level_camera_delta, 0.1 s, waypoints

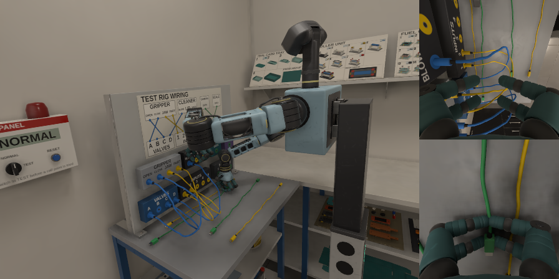R 52 612 1223, 0 100 0, -79 0 61, 0, tips 19 -6 107, 19 6 106, -19 13 107, -19 -12 107. L -73 343 1004, 0 100 -1, 79 -1 -61, 24, tips 19 20 109, 19 -20 109, -19 -20 109, -19 21 109. Base. Camera 602, -2 23 97, 100 8 0

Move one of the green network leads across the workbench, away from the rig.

R508471492500499500500t500511490i500483484m500481483r500519484 L501500500500500500501t500500500i500500500m500500500r500501500 B500500500
